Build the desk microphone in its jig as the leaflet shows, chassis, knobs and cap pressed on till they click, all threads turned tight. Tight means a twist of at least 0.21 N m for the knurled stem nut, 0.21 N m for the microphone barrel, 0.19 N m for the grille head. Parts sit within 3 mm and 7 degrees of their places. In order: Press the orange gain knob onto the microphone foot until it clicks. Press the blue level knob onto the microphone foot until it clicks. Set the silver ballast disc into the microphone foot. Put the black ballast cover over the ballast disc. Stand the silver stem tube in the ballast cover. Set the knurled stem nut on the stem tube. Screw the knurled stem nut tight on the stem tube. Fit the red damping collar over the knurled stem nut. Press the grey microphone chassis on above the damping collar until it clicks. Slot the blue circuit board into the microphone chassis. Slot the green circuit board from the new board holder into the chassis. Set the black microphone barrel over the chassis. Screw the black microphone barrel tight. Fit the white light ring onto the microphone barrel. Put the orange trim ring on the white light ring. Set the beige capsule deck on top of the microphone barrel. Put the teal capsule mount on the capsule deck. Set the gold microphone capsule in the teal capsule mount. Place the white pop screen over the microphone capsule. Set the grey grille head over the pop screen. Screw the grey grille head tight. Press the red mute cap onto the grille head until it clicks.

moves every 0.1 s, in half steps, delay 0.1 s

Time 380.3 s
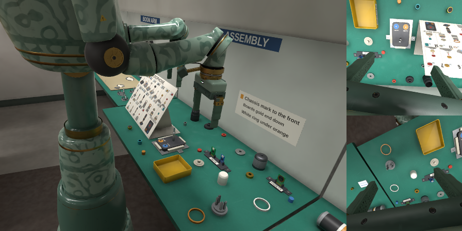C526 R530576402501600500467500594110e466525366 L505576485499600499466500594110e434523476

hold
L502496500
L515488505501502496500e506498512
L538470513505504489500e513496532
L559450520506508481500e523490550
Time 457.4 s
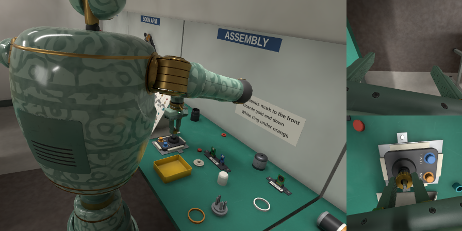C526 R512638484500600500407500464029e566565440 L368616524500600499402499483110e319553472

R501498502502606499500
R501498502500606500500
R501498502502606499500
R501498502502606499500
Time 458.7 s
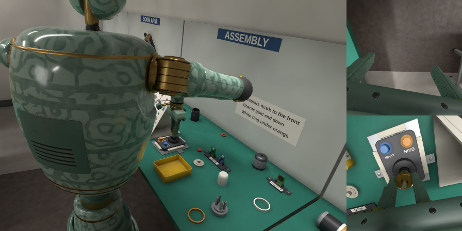C526 R511638484500600500457500590029e566563440 L368616524500600499402499483110e319553472

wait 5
R500498500500498500513
R500500500500492500500
R500500500500478500500
R499500498500444500500
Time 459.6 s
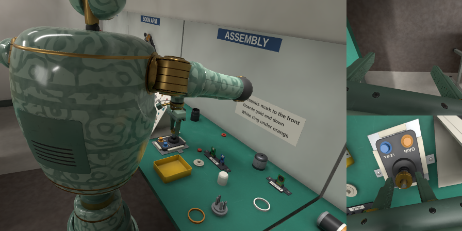C526 R512638484500600500445500584042e566563440 L368616524500600499402499483110e319553472

R501498497500412500500
R502498499500398500500
R500500500500394500500
R499500498500394500500
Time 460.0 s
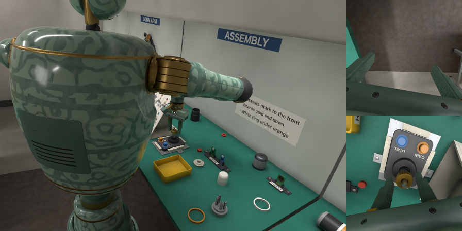C526 R512638484500600500405500532042e566564440 L368616524500600499402499483110e319553472

R499500498500394500500
R500500500500394500500
R500498500500394500500
R500498500500396500500
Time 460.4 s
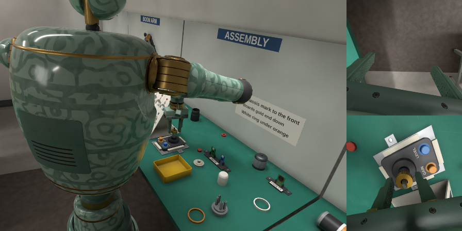C526 R511638484500600500411500453042e566566439 L368616524500600499402499483110e319553472

R500500500500394500500
R500500500500394500500
R499500498500394500500
R499500498500394500500
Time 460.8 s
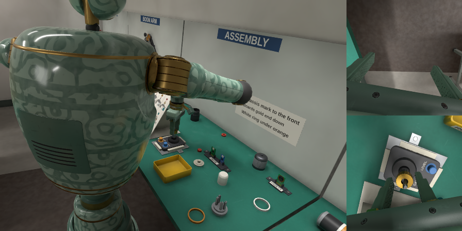C526 R511638484500600500472500404042e566567439 L368616524500600499402499483110e319553472

R502498499500394500500
R502498499500394500500
R500500500500394500500
R500500500500394500500
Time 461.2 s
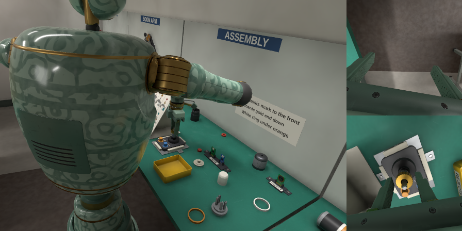C526 R512638484500600500559500419042e566568438 L368616524500600499402499483110e319553472

R499498498500398500500
R499498498500416500500
R500500500500440500477
R500500500500474500500
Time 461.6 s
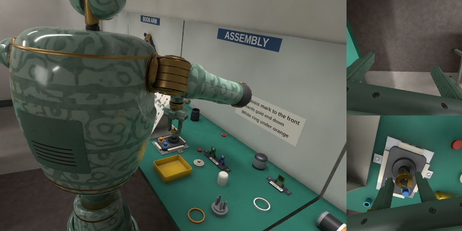C526 R512638484501600500592500460041e565569438 L368616524500600499402499483110e319553472

R500500500500510500500
R500498500501554502500
R500498500502590499500
R500500500502604499500
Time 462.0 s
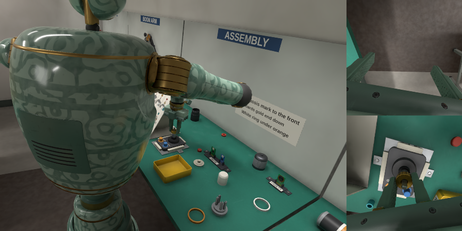C526 R512638484501600500565500424029e565568438 L368616524500600499402499483110e319553472

R500498500501606502500
R500498500500606500500
R500498500502606499500
R500498500502606499500
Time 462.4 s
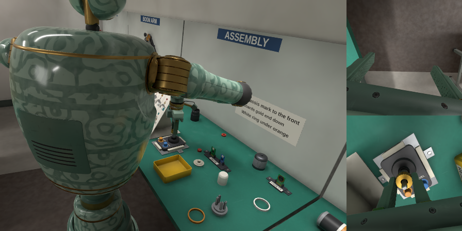C526 R512638484500600500500500400029e566567439 L368616524500600499402499483110e319553472

R500498500502606499500
R500498500502606499500
R500498500502606499500
R500498500502606499500
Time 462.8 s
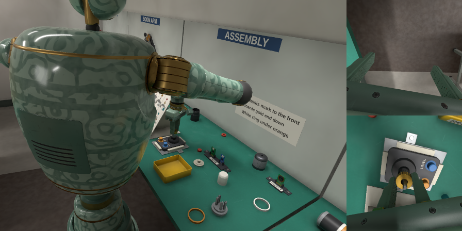C526 R512638484500600500421500438029e566566439 L368616524500600499402499483110e319553472

R500498500502606499500
R500498500501606497500
R500498500501606497500
R500498500501606497500
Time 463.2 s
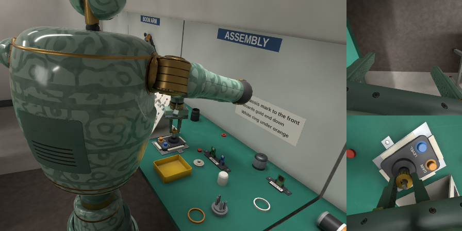C526 R511638484500600500400500504029e566566439 L368616524500600499402499483110e319553472

R500500500499606498500
R500500500499606498500
R500500500501602497500
R500500500502584499500
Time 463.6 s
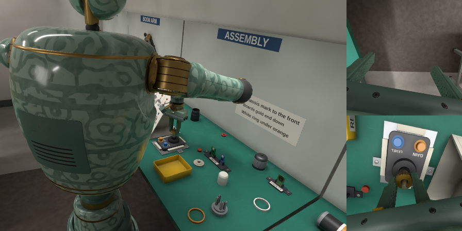C526 R511638484500600501439499579029e566565440 L368616524500600499402499483110e319553472

R500500500500562500500
R500498500499534498500
hold
hold
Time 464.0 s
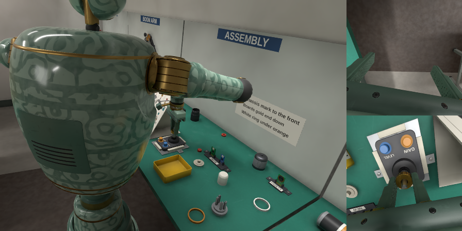C526 R511638484500600501457500590029e566564440 L368616524500600499402499483110e319553472

R502500499500500500500
hold
hold
R500498500499492498513
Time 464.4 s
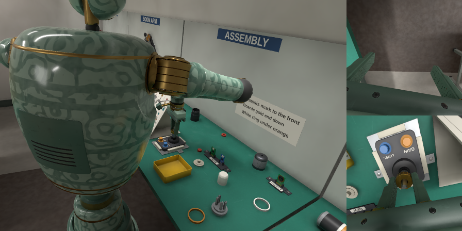C526 R511638484500600501457499590029e566565440 L368616524500600499402499483110e319553472

R500498500499478498500
R499500498500444500500
R499500498500412500500e501496502
R499500498500396500500
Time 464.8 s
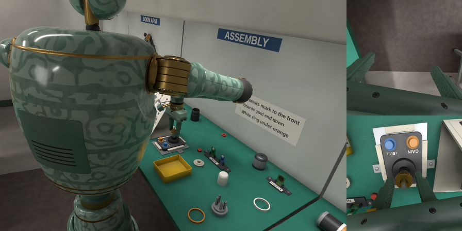C526 R511638484500600501419500559042e566564440 L368616524500600499402499483110e319553472

R500498500498394501500
R500498500497394499500
R500500500500394500500
R500500500500394500500
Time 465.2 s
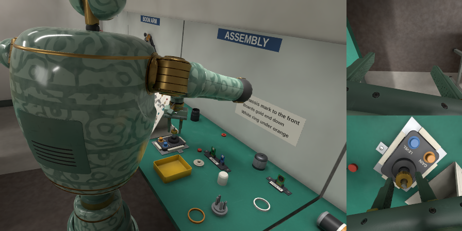C526 R511638484500600500402500482042e566565440 L368616524500600499402499483110e319553472

R501500497500396500500
R499500498500394500500
R500498500500394500500
R500498500500394500500
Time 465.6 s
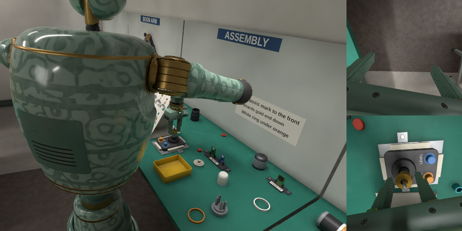C526 R511638484500600500437500422042e566566439 L368616524500600499402499483110e319553472

R502500499500394500500
R500500500500394500500
R499500498500396500500
R499500498500394500500
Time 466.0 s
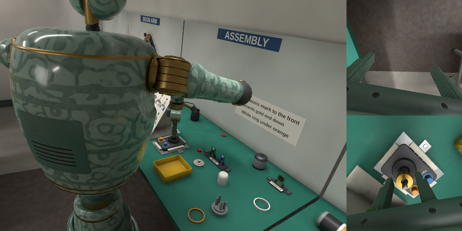C526 R511638484500600500512500401042e566567439 L368616524500600499402499483110e319553472

R500498500500394500500
R500498500500394500500
R500500500500398500500
R500500500500416500500
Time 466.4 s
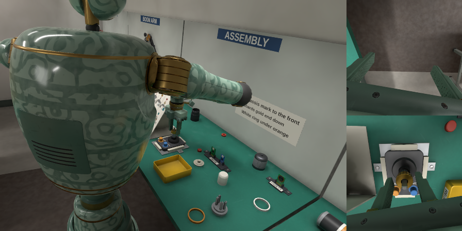C526 R511638484501600500579500439042e565568438 L368616524500600499402499483110e319553472

R499500498500440500477
R499498498500474500500
R502498499500510500500
R500498500501554502500
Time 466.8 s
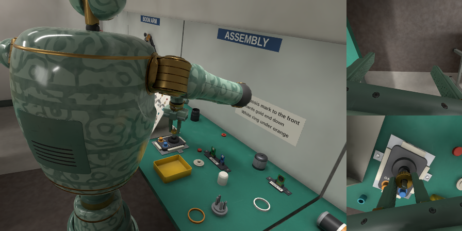C526 R511638484500600500588500453029e565568438 L368616524500600499402499483110e319553472

R500498500502590499500
R500498500500604500500
R500498500501606502500
R500498500502606499500
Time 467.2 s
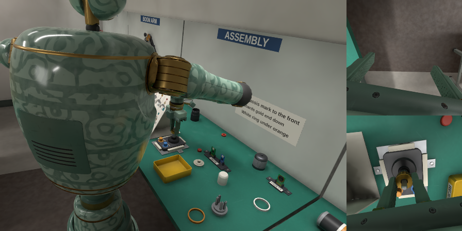C526 R511639484500600500530500405029e566568439 L368616524500600499402499483110e319553472

R500498500500606500500
R500498500502606499500
R500498500502606499500
R500498500502606499500
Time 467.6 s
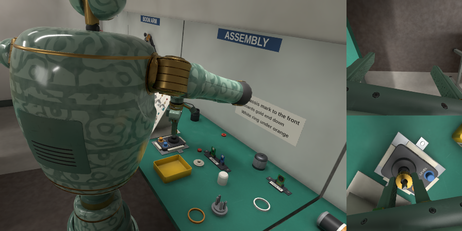C526 R511639484500600500461500408029e566567439 L368616524500600499402499483110e319553472

R500498500502606499500
R500498500502606499500
R500498500502606499500
R500498500502606499500
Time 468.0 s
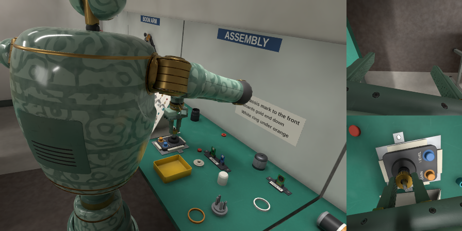C526 R511639484500600500403500474029e566566439 L368616524500600499402499483110e319553472

R500498500501606497500
R500498500499606498500
R500498500500606500500
R500498500502604499500
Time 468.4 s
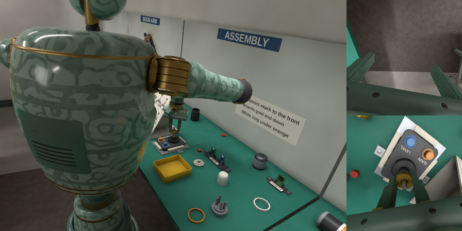C526 R512639484500600501414499552029e566565439 L368616524500600499402499483110e319553472

R499498498501602497500
R499498498499586498500
R499498498500562500500
R500498500500532500500
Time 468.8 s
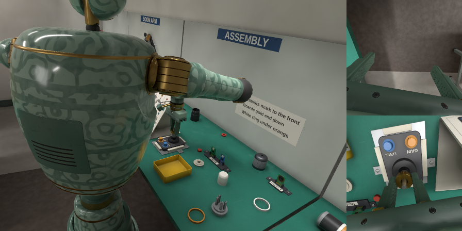C526 R512639484500600501453499588029e566565440 L368616524500600499402499483110e319553472

R500498500500510500500
hold
hold
R500498500499492498513
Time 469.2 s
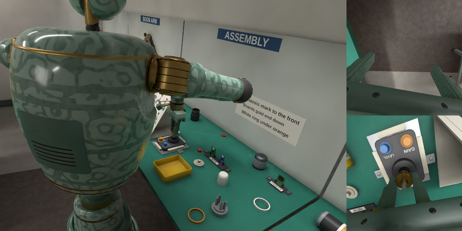C526 R512639484500600501457499590029e566565440 L368616524500600499402499483110e319553472

R500498500499478498500
R499498498500444500500
R499500498500412500500
R501500497500398500500
